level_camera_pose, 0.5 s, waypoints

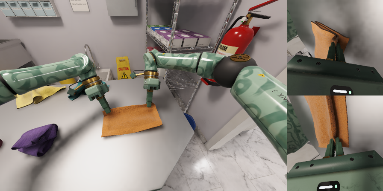R 25 341 316, -7 81 -59, -17 57 80, 6. L -162 341 281, 38 84 -40, -18 49 85, 4. Base. Head -10 42. Camera 1217, 0 67 74, 100 0 0
R506585329493581441483557580006 L459585320538584460482549585004 B500500500 E500500

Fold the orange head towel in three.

R505585334493582443483555582024 L459585325538583460482549585023
